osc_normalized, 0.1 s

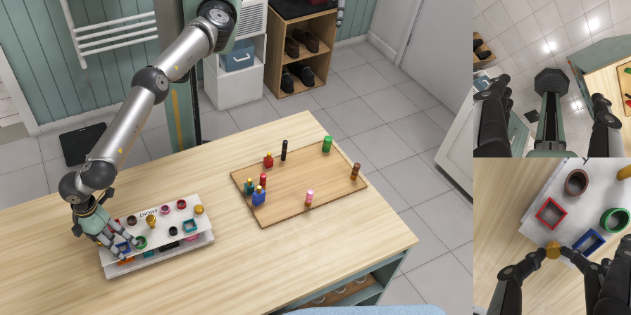R -172 -847 89, 1 0 -100, 95 -30 0, 20, tips 0 -18 146, 23 104 128, 0 20 149, -23 89 140. L 484 29 316, 0 0 -100, 0 -100 0, 126, tips 0 76 145, 23 -74 147, 0 -74 147, -23 -74 147. Base. Camera 257 -1425 1122, -6 66 -75, 100 10 0

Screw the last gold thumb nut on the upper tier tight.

[-0.002, -0.002, 0.001, 0.001, -0.001, -0.315, 0.91, 0.000, 0.000, 0.000, 0.000, 0.000, 0.000, 0.000, 0.000, 0.000, 0.000, 0.000, 0.000, -0.002, 0.001, 0.001, 0.000, 0.000, 0.000, -1.00, 0.000, 0.000, 0.000, 0.000, 0.000, 0.000, 0.000, 0.000, 0.000, 0.000, 0.000, 0.000, 0.000, 0.000, 0.000]
